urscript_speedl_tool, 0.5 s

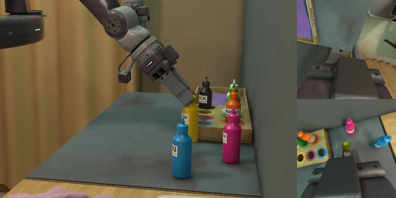R 89 203 968, 68 72 -17, -26 1 -97, 21. L -39 137 1530, 8 100 -2, -98 8 17, 40. Base. Camera 337, 0 21 98, 100 -1 0

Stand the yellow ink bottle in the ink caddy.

speedl(in_tool([0.048, -0.146, -0.042, 0.17, -0.01, -0.17]), a=5) # right
rq_move(212) # right
speedl(in_tool([0.000, 0.000, 0.000, 0.00, 0.00, 0.00]), a=5) # left
rq_move(145) # left
set_base([0.000, 0.000, 0.000])
